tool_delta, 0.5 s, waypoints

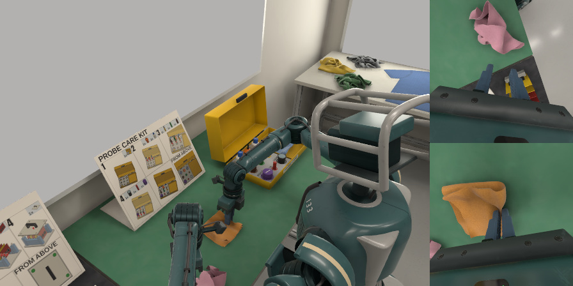R 52 936 888, -7 99 -8, 56 11 82, 5. L -63 782 557, -1 100 1, 23 1 -97, 33. Base. Camera 1753, 0 56 83, 100 0 0

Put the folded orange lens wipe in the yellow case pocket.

R501486463490500501501 L500500500 B500500500
